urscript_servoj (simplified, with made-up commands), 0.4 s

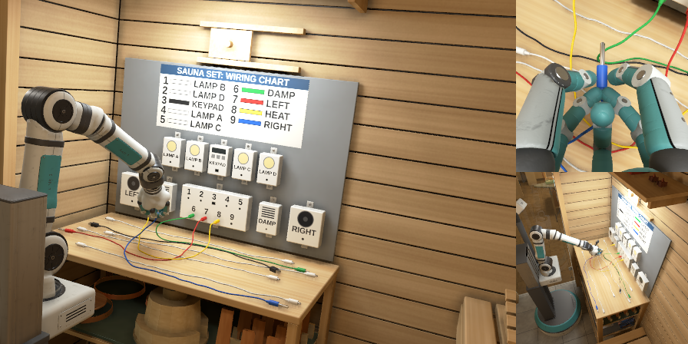R joints 10 -3 124 42 30 77, 592 -5 121, 60 24 -77, -31 -81 -49, 18, tips 0 -24 147, 24 -8 147, 5 3 145, 13 -17 93, -5 -4 145. Torso joints 588. Base. Camera -893 -927 609, 92 35 -17, 37 -92 11
servoj([0.1689, -0.0541, 2.1661, 0.7295, 0.5254, 1.3484])
rq_move(226)
set_thumb([0.000, -0.024, 0.147])
set_index([0.024, -0.008, 0.147])
set_middle([0.005, 0.003, 0.145])
set_ring([0.013, -0.017, 0.093])
set_little([-0.005, -0.004, 0.145])
set_torso([0.588])
set_base([0.000, 0.000, 0.0000])

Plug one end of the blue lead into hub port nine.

servoj([0.2862, 0.0407, 2.0706, 0.6931, 0.4506, 1.5084])
set_thumb([0.000, -0.025, 0.147])
set_middle([-0.004, -0.004, 0.137])
set_ring([0.013, -0.017, 0.094])
set_little([0.005, 0.002, 0.137])
